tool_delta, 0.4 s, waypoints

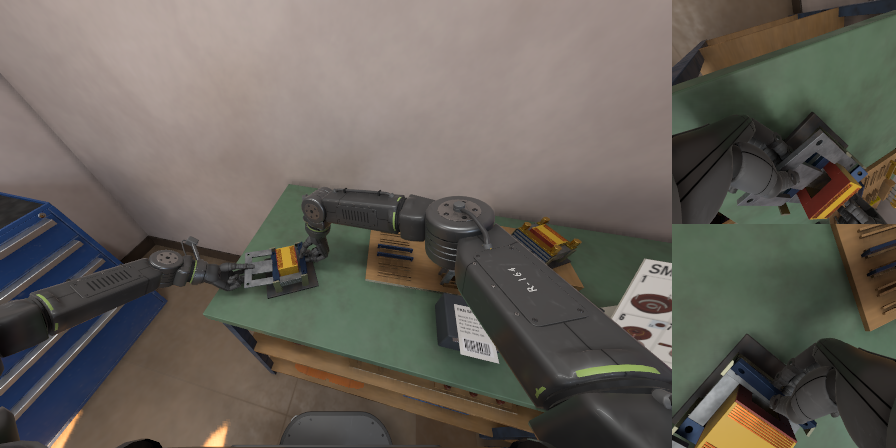R -93 543 392, -69 70 -20, 69 71 14, 1, tips 12 32 104, 20 45 106, 4 46 104, -8 35 47, -18 35 43. L -241 552 355, 97 -4 22, -2 -100 -7, 0, tips 13 -32 104, 21 -45 105, 6 -45 105, -9 -36 47, -18 -35 43. Base. Head 0 46. Camera 1463, 0 72 69, 100 0 0

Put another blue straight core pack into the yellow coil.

R502496506499496495499t502513495i499492497m500494497r500500500l500500500 L498499510500506500499t502483493i498508497m499509495r500500500l500500500 B500500500 E501500
